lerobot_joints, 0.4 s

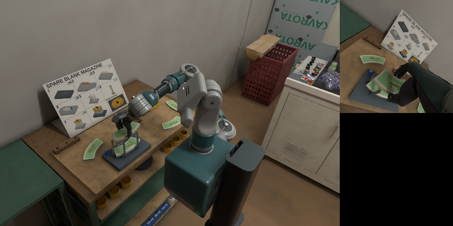R joints 104 34 -89 128 68 -98 101, 451 -23 167, 0 -1 -100, 99 -16 0, 46, tips 15 14 125, 24 75 126, 7 77 125, -10 43 56, -22 42 51. Torso joints 635. Base. Camera -206 537 936, 47 -64 -61, -78 -62 5
{"j1.pos": 104.4, "j2.pos": 33.8, "j3.pos": -89.2, "j4.pos": 127.6, "j5.pos": 68.4, "j6.pos": -98.0, "j7.pos": 100.6, "grip.pos": 48, "thumb_x.pos": 14.8, "thumb_y.pos": 14.5, "thumb_z.pos": 124.6, "index_x.pos": 23.5, "index_y.pos": 74.9, "index_z.pos": 125.7, "middle_x.pos": 6.6, "middle_y.pos": 76.9, "middle_z.pos": 125.3, "ring_x.pos": -10.0, "ring_y.pos": 43.1, "ring_z.pos": 55.7, "little_x.pos": -21.9, "little_y.pos": 42.1, "little_z.pos": 50.7, "t1.pos": 635.3, "forward.pos": 0.0, "left.pos": 0.0, "turn_left.pos": 0.0}

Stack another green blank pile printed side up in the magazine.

{"j1.pos": 103.0, "j2.pos": 33.9, "j3.pos": -90.3, "j4.pos": 127.7, "j5.pos": 66.4, "j6.pos": -97.3, "j7.pos": 100.9, "grip.pos": 33, "thumb_x.pos": 16.0, "thumb_y.pos": 27.1, "thumb_z.pos": 123.4, "index_x.pos": 22.9, "index_y.pos": 69.0, "index_z.pos": 124.8, "middle_x.pos": 6.4, "middle_y.pos": 71.0, "middle_z.pos": 124.0, "ring_x.pos": -10.1, "ring_y.pos": 43.4, "ring_z.pos": 55.6, "little_x.pos": -21.5, "little_y.pos": 42.1, "little_z.pos": 50.6, "t1.pos": 635.3, "forward.pos": 0.0, "left.pos": 0.1, "turn_left.pos": 0.0}
